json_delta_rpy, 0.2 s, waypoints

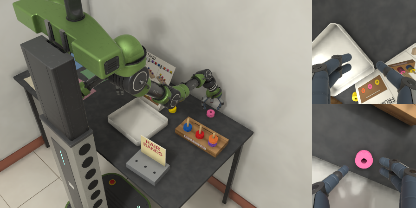R 701 -226 850, 0 0 -100, -54 84 0, 62, tips 0 -40 145, 12 39 146, -12 39 146. L 359 201 945, 0 0 -100, 71 71 0, 50, tips 0 34 145, 12 -33 146, -12 -33 146. Base. Camera -538 -984 2214, 52 51 -69, 70 -71 0

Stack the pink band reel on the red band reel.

{"right": {"position": {"x": -0.5, "y": -0.2, "z": -16.6}, "grip": 0.48, "thumb": {"thumb_x": 0.0, "thumb_y": 0.6, "thumb_z": 0.0}, "index": {"index_x": 0.0, "index_y": -1.0, "index_z": 0.0}, "middle": {"middle_x": 0.0, "middle_y": -1.0, "middle_z": 0.0}}, "left": {"position": {"x": 0.2, "y": 0.1, "z": -0.1}, "grip": 0.39, "thumb": {"thumb_x": 0.0, "thumb_y": 0.4, "thumb_z": -0.3}, "index": {"index_x": 0.0, "index_y": 0.4, "index_z": -0.1}, "middle": {"middle_x": 0.0, "middle_y": 0.3, "middle_z": -0.1}}, "base": {"forward": 0.2, "left": 0.0, "turn_left": 0.0}}
